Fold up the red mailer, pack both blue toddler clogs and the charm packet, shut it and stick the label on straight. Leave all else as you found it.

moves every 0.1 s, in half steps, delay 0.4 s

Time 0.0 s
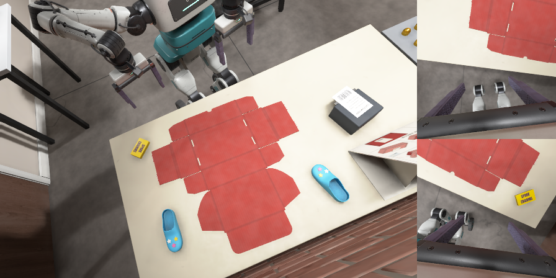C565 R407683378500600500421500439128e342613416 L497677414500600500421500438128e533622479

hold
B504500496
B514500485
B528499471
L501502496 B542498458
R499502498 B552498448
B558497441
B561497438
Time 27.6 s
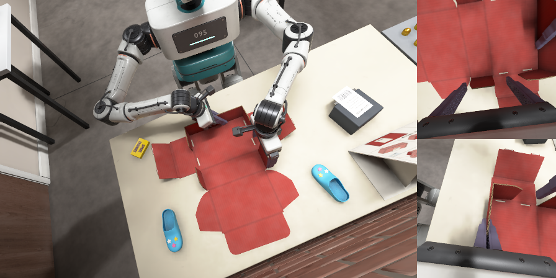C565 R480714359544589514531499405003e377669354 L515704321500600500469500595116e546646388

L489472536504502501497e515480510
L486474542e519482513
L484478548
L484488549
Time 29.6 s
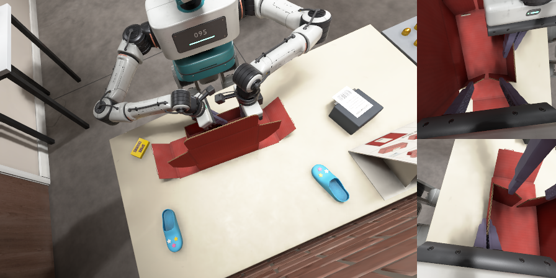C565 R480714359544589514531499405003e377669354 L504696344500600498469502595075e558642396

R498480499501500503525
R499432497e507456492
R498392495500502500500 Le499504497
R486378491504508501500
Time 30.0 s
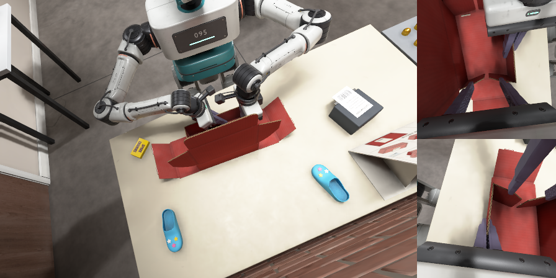C565 R480714359544589514531500405003e377669354 L503696344500600498469501595074e558642396

R466392483509516504495
R432432466519530505500
R399472450526546505489
R383492441529552507500
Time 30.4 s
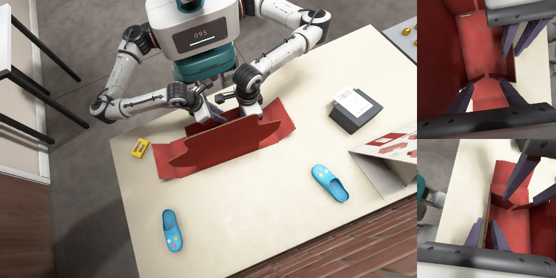C565 R479701358543589514530500405028e378661353 L503696344500600498469501595075e558641396

R383498441531554507493
R383498441531554507500e426498549
R383498441531554507500
R384500439531554507500
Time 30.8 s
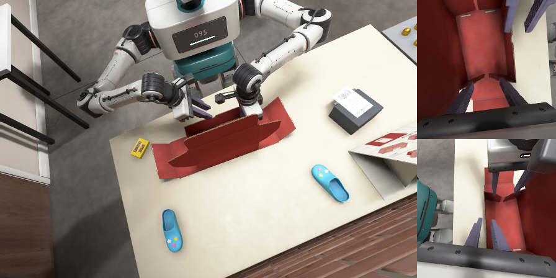C565 R465685352544589515508512401017e368655356 L503696344500600498469501595075e558641396

R387508436531554509497
R393520432531554509500
R400534426531554509500
R405548422531554509500e494504504
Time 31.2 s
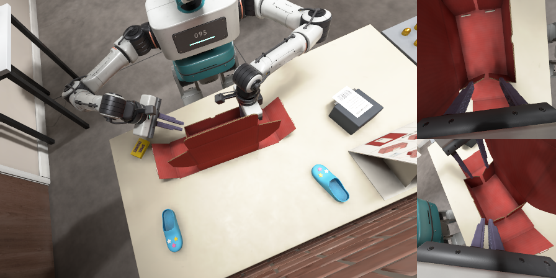C565 R439683340547587517468534412010e351655367 L503696344500600498469502595075e558641396

R417558424529552507500e501506496
R454572446524538498500e503518499
R493584472517522489500e499530502
R524586494513510483500e495530507
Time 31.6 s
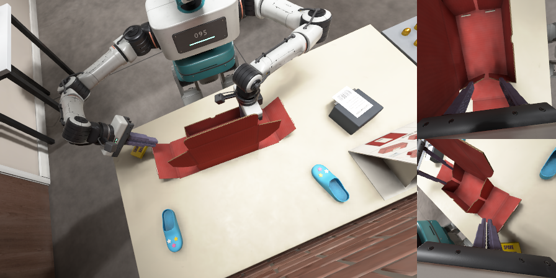C565 R415687325549585517435549442005e345657372 L503696344500600498469502595075e558641396

R538580506509504482500e498534506
R547556511503500486500e498528506
R552530515501500492500e499516502
R552512515e500506500
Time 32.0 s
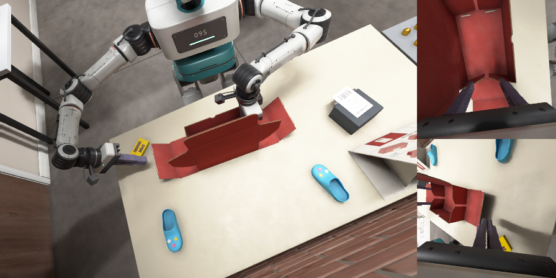C565 R404701315556581519424559473005e346660372 L503696344500600498469502595074e558641396

R551502513500500500521
R537486510501500498500
R526470505501500496540
R524460505502500494540
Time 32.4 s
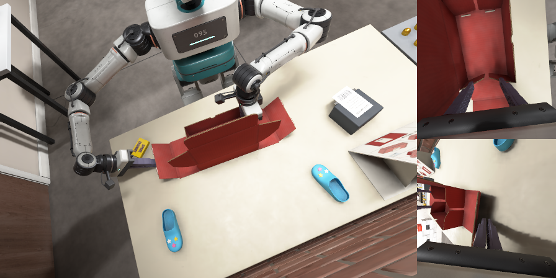C565 R414713317565573521430568477005e345666373 L503696344500600498469502595074e558641396

R529458507502500494533
R538460508
R546466509498502499500
R554474505493506497500
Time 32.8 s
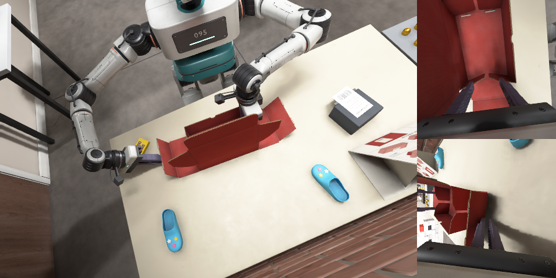C565 R422710320566572521431569478021e346666373 L503696344500600498469502595075e558641396

R558482500488512498503
R557490489480520501500
R555494480471526502500
R550496476464530506500
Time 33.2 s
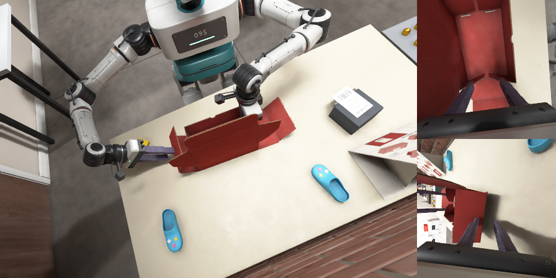C565 R429701322567571521432570478049e347664372 L503696344500600499469501595075e558641396

R541494475460530509500e487480512
R537494480459526512500
R537498482460522515500
R536502484460520517500
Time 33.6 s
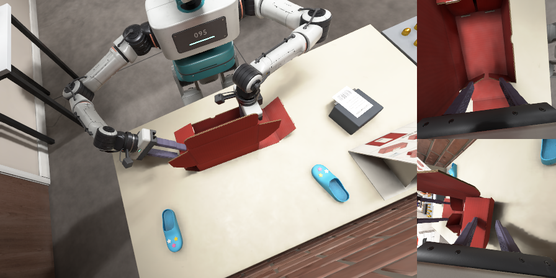C565 R441697321569573502430567476053e345663374 L503696344500600498469501595075e558641396

R532506484459518519496
R523512485460516521500
R518516485464512523492
R514522486468508522500
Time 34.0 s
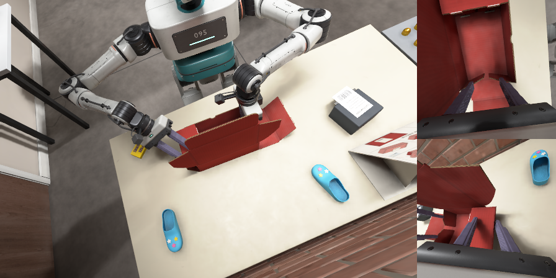C565 R449696317559573467419552473053e344660374 L503696344500600498468501595075e558641396

R509526486472506524493
R504534489477504528500
R500540489480502531490
R487540489484502537490
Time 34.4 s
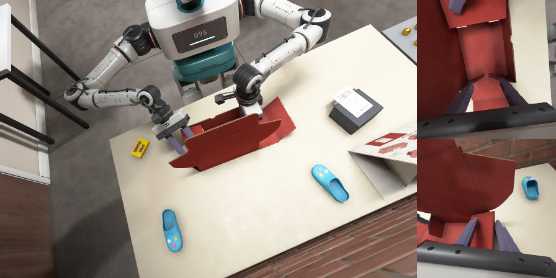C565 R455697315543567440410531470046e352660366 L503696344500600498468501595075e558641396

R483540489487500540490
R476532489487502540484e537492480
R474530488490504537500e539496482
R482526491495506526500e526502486
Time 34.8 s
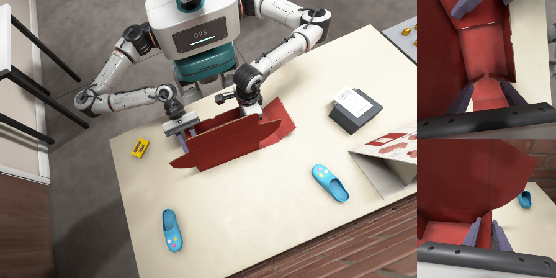C565 R456702313529560426405507469031e361663360 L503696344500600498468501595075e558641396

R486526493
R486528493
R484530492502506507510
R478542490
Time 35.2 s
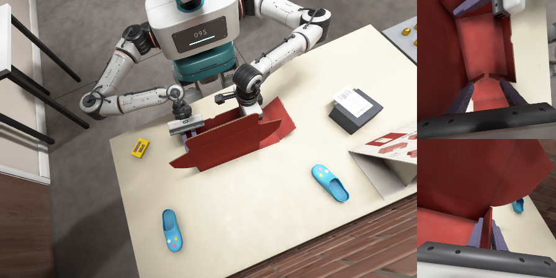C565 R453705312515558420408479467021e368662356 L503696344499600498468501595075e558641396

R471556487
R469570486
R473566486
R478558485
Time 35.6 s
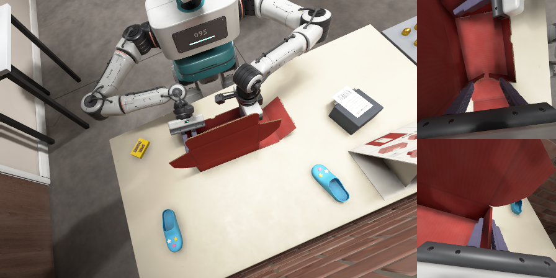C565 R453705312514557419408477467020e369662356 L503696344499600498468501595075e558641396

R478550483
hold
hold
hold
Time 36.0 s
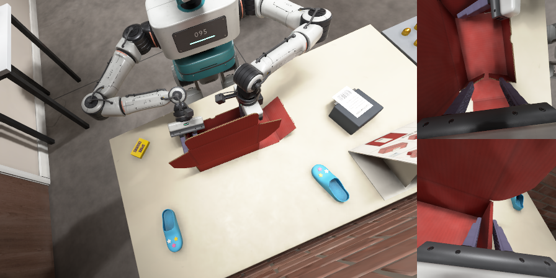C565 R451710312513560421408478468031e368664357 L503696344499600498468501595075e558641396

hold
R489532477487500506500 L504498501503500497495
R495528474487498506500 L509470504504496500477
R495524474 L527452508504480506500
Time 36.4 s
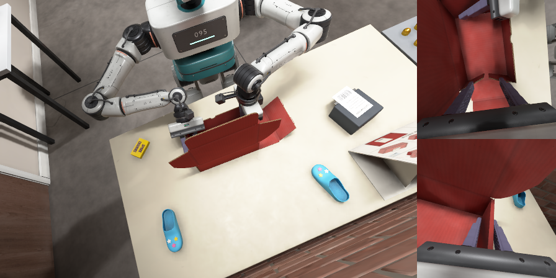C565 R451712313512562423408478468031e368664357 L503696344499600499468501595075e558641396

R492524482 L546452515506462513460
L559470518508450518462
L563486521512444519468e560504550
L564494524514442520500
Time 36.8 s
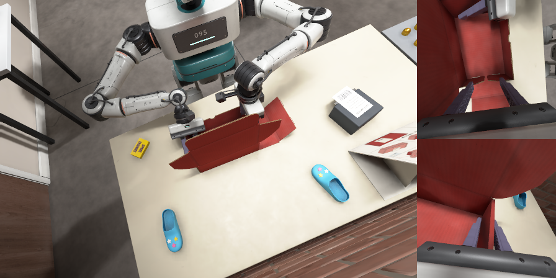C565 R451712312512563423409477466031e368664357 L505692345498600501465499594076e558640396

L562496523511444521492
L561504525511444521500
L560510527511442521500
L558516528511442521500
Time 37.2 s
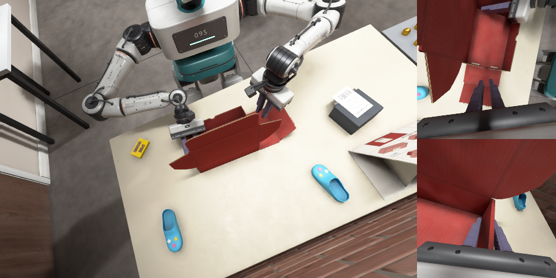C565 R451712311512562423409476466031e368664357 L518686351484599504433487573017e569640405

L557520530512444519500
L555526531512444519500e541522586
L553530530511444521503
L551532530511444523503
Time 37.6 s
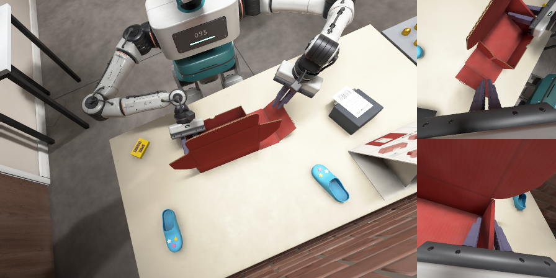C565 R451712311513562423409476466031e368664356 L531686357467594500412469537008e582644419

L544540525509448522503
L519558511504464523497
L490574498501480526500
L470578489497492525500
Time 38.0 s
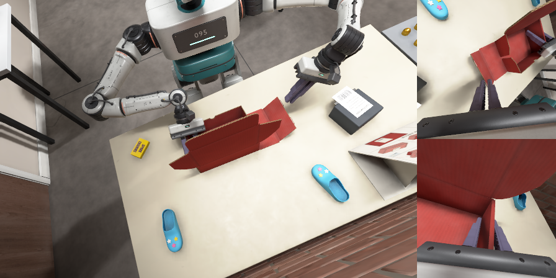C565 R451712311513562423409476466031e368664356 L543692364454588490412453495008e591650438

L463572484495498519500
L456548481495500513500
L451524482e499504485
R491526484489502500500 L449510481e498498478
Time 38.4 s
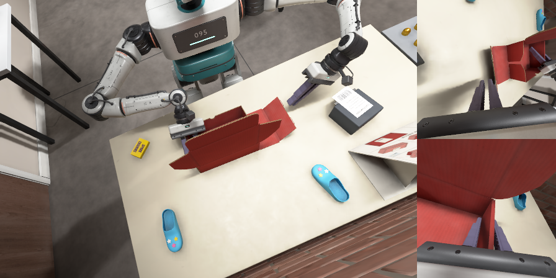C565 R451712311513562423409476466031e368664356 L545705367442579480426438474007e594657453

L454502481500500500522e497496473
L466486483499500502500e498494482
L477468487499500504540e499494491
L478458490499500504540
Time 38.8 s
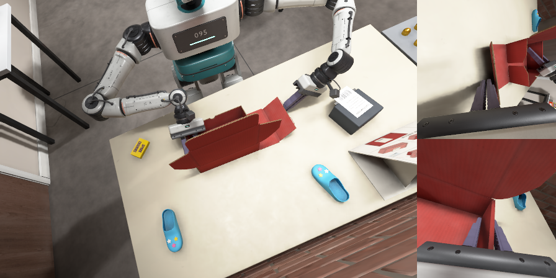C565 R451712311513562422409476466031e368664356 L535713363436573478431432476005e594660452

L473458488499500504540
L462462482499500504535
L456468475497498501500
L455476466494494498500
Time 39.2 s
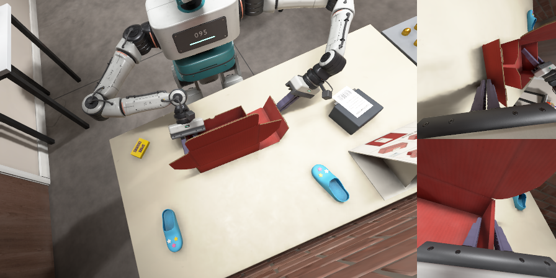C565 R451712311513562422409476466031e368664357 L528708361434572477432431476008e594659448

L458484459491490495500
L466490449485482488500
L474496443479476482500
L481498442477472476500
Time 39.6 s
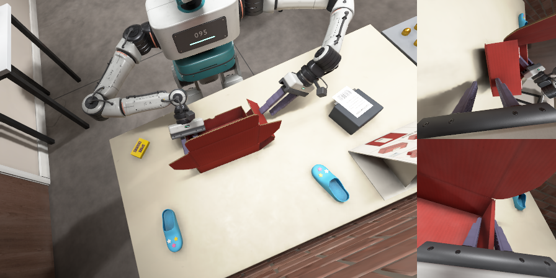C565 R451711311512562422409476466031e368664356 L520700357434571475433429477053e593658444

L486498441475470469500
L486496446475472465500
L485498449476474461497
L487502455477476459500
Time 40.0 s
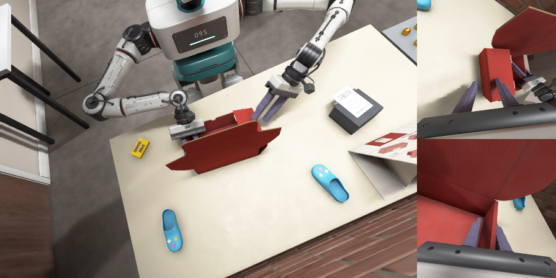C565 R451711311511562422408476468031e369664356 L513697347446573458429433476054e591655438

L489506462477480459495e452470422
L490510469481484459500
L491514473483488460495
L495520479489492462500
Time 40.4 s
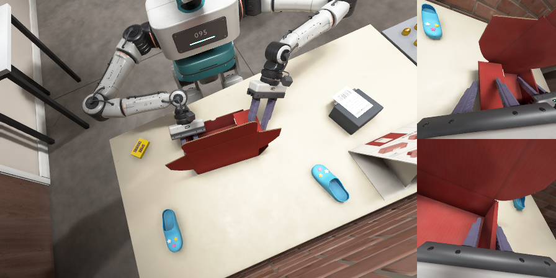C565 R451712311511562422408476468031e369664356 L510696337476573436418449473054e587648427

L499528485494494464494
R495526492 L507542488499494463500
L515556489504496461476
L531568492514496458500e446498461
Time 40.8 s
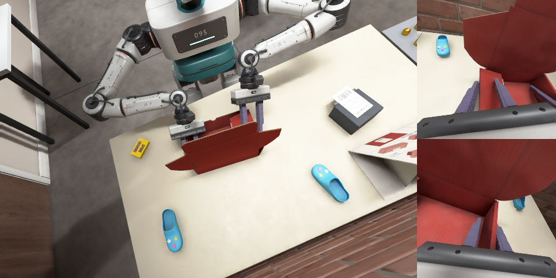C565 R451712311511562422408476468031e369664356 L507696331504565424409471470046e575643410

L546580496522494453471
L556584499528492453500
L533538502519496460500
L525530501514494473500
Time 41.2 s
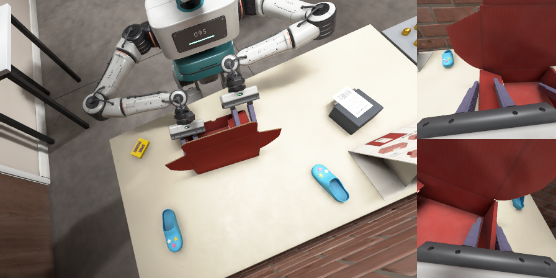C565 R451711310510562422408476469031e369664356 L504697330520557420405492470043e563641400

L525530501
hold
L526534503508492495510
L534546506
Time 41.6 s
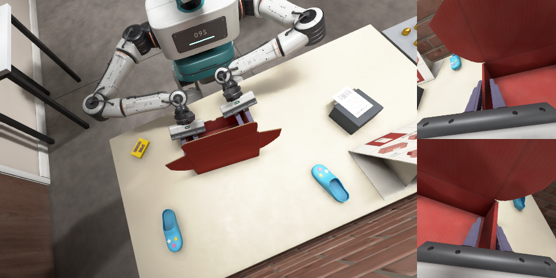C565 R451712310511562422408477468031e369664356 L509705331537557426407522470021e554640394

L541560509
L544576508
L542578507
R490530492 L529562507e488526487
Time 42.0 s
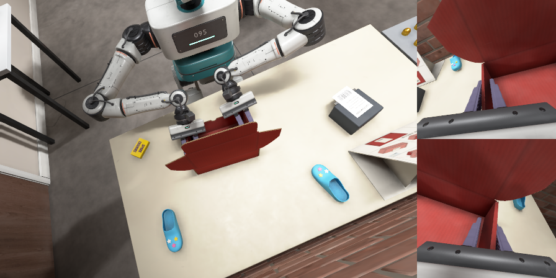C565 R451712310511562422408477468031e369664356 L509705330536557426407522471021e554640394

R490534492 L530552505e482516487
R488536491
R490536492 L529540502
R498516495 L520520499
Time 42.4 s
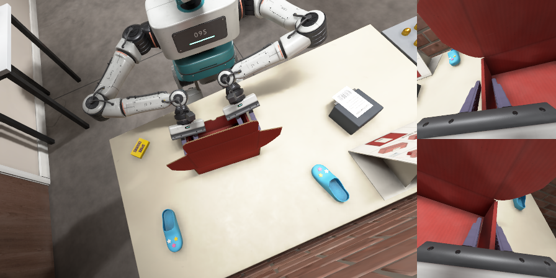C565 R451712310512562422408476468031e369664356 L511710331535561429407519470033e556643394

R505498498e507502498 L512500496
R508492496 L510496495
hold
R497502497
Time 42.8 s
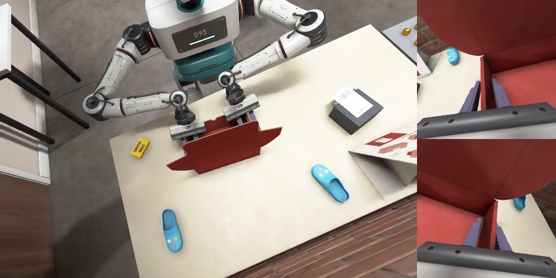C565 R451712311511563423409476467031e369664356 L512711332536562431407520470034e556642394

hold
hold
R490518488497506501500 L506502489498502495491
R483528477497510501500 L506496479498504495482
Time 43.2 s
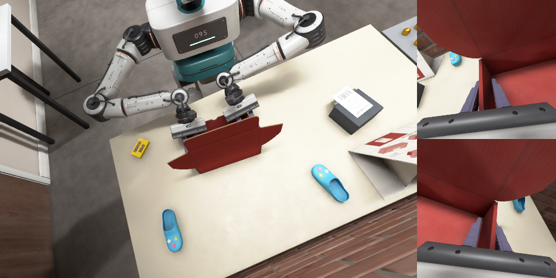C565 R453710311512560421409475467031e370663356 L512710331539561431408524469032e554641394

R484528481497508503500 L505494474498506495500
L503492474499506497500
L504496482499504497500
R491522490 L509500493
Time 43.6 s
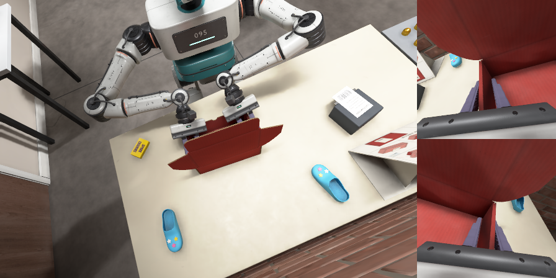C565 R452710310511559420408476470031e371664356 L512709330539559430408524470031e554641393

L510506495
L512508496500494494509
L520520499
L527532502
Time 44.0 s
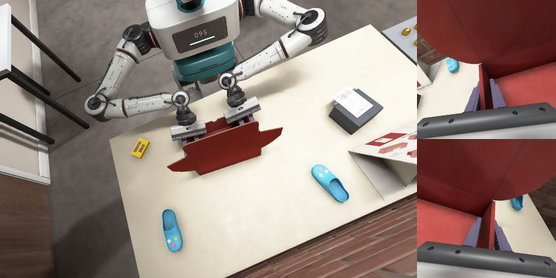C565 R451711309508561421407476472031e371664355 L512708326534559427406524475021e556640395

L529544502e495518492
L523554500502494494500e491520490
R491526490 L522556500
R491532490 L524552498
